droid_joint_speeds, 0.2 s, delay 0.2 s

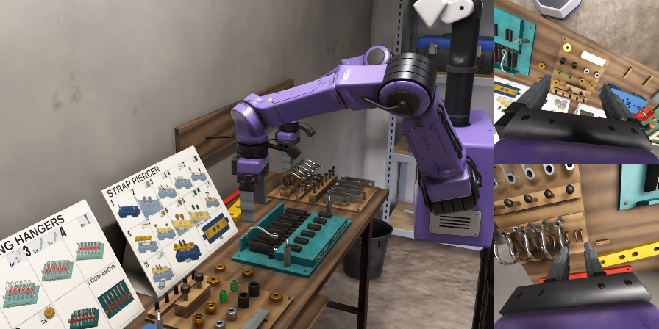R joints 138 35 4 81 -15 -68 28, 546 -439 117, 0 0 -100, 20 98 0, 30. L joints 163 29 14 103 -10 -82 43, 479 284 261, 0 0 -100, 0 100 0, 94. Torso joints 719. Base. Camera 177 1411 759, 26 -91 -32, -96 -26 -2

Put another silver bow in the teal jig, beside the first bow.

[-0.06, 0.02, 0.01, -0.05, 0.00, 0.02, -0.04, 0.68, 0.00, 0.00, 0.00, 0.00, 0.00, 0.00, 0.00, 0.00, 0.000, 0.000, 0.000, 0.00]
